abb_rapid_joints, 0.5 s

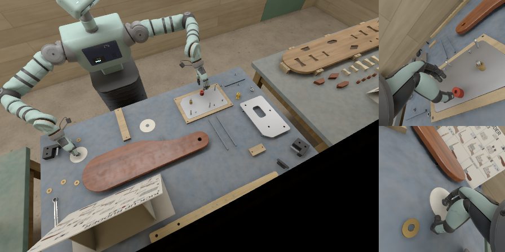R joints 49 74 -42 105 78 -64 48, 559 -304 -3, 0 0 -100, 97 25 0, 18, tips 14 18 90, 14 60 91, 5 37 58. L joints 24 94 -11 109 89 -73 67, 507 451 90, 1 0 -100, -97 -25 -1, 36, tips 13 -15 105, 20 -63 105, 5 -64 105. Torso joints 193. Base. Camera 1146 98 845, -48 20 -85, 42 91 -3
T_ROB_R: MoveAbsJ [49.2,73.9,-41.6,105.0,78.5,-63.9,47.9], vmax, fine, tool0;
T_ROB_R: g_MoveTo 18.2;
T_ROB_R: Set_thumb [13.7,17.6,90.5];
T_ROB_R: Set_index [13.9,60.2,90.9];
T_ROB_R: Set_middle [5.3,36.6,58.3];
T_ROB_L: MoveAbsJ [24.4,94.0,-10.9,109.0,88.7,-73.5,67.1], vmax, fine, tool0;
T_ROB_L: g_MoveTo 36.4;
T_ROB_L: Set_thumb [12.6,-14.6,104.6];
T_ROB_L: Set_index [20.5,-63.5,105.4];
T_ROB_L: Set_middle [5.2,-63.7,105.1];
Set_torso [192.6];
Set_base [0.0,0.0,0.0];

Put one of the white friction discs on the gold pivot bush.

T_ROB_R: MoveAbsJ [50.4,75.0,-41.3,105.7,80.6,-65.4,48.3], vmax, fine, tool0;
T_ROB_R: g_MoveTo 3.2;
T_ROB_R: Set_thumb [13.6,21.5,89.0];
T_ROB_R: Set_index [14.0,55.7,90.8];
T_ROB_R: Set_middle [5.3,36.6,54.5];
T_ROB_L: MoveAbsJ [24.3,94.1,-10.8,109.1,88.7,-73.4,67.1], vmax, fine, tool0;
T_ROB_L: g_MoveTo 36.6;
T_ROB_L: Set_thumb [12.7,-14.7,104.6];
T_ROB_L: Set_middle [5.2,-64.3,105.1];
